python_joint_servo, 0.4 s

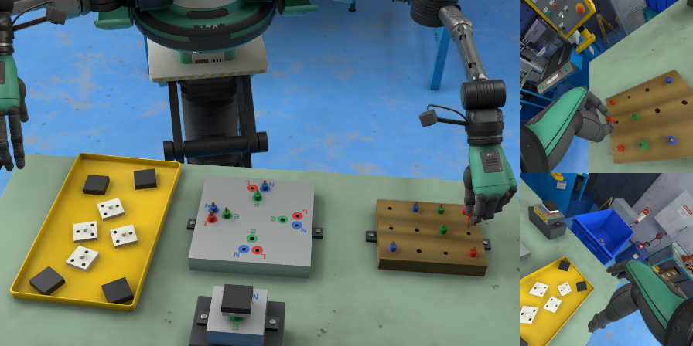R joints 98 69 -58 100 -103 88 -153, 539 -344 272, 0 0 -100, 100 0 0, 96, tips 15 -12 123, 21 106 124, 4 106 125, -13 107 122, -28 104 102. L joints 97 63 -90 73 83 -53 11, 640 428 78, -1 0 -100, -100 1 1, 1, tips 15 -35 124, 16 -57 125, 7 -44 67, -10 -40 59, -21 -40 54. Torso joints 227. Base. Camera 1456 -86 997, -73 11 -68, 15 99 0
right.servo_j([1.705, 1.200, -1.021, 1.738, -1.802, 1.540, -2.663])
right.gripper.move(0.096)
right.move_thumb(0.015, -0.012, 0.123)
right.move_index(0.021, 0.106, 0.124)
right.move_middle(0.004, 0.106, 0.125)
right.move_ring(-0.013, 0.107, 0.122)
right.move_little(-0.028, 0.104, 0.102)
left.servo_j([1.694, 1.105, -1.569, 1.270, 1.450, -0.924, 0.201])
left.gripper.move(0.001)
left.move_thumb(0.015, -0.035, 0.124)
left.move_index(0.016, -0.057, 0.125)
left.move_middle(0.007, -0.044, 0.067)
left.move_ring(-0.010, -0.040, 0.059)
left.move_little(-0.021, -0.040, 0.054)
torso.move(0.227)
base.move(0.000, 0.000, 0.000)

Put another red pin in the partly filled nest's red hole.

right.servo_j([1.704, 1.199, -1.022, 1.738, -1.803, 1.538, -2.663])
left.servo_j([1.721, 1.169, -1.533, 1.547, 1.402, -0.998, 0.290])
left.gripper.move(0.000)
left.move_thumb(0.016, -0.045, 0.120)
left.move_index(0.018, -0.046, 0.122)
left.move_middle(0.007, -0.044, 0.064)
left.move_ring(-0.010, -0.041, 0.057)
left.move_little(-0.021, -0.041, 0.051)
